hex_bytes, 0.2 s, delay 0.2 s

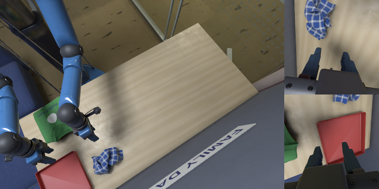R -437 797 -64, 20 94 -27, 51 -34 -79, 46. L -241 794 36, 17 94 -30, -49 34 80, 46. Base. Camera 993, 0 96 29, 100 0 0

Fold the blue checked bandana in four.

8048028028008008008357FB7FE8038008008008208DB98980B
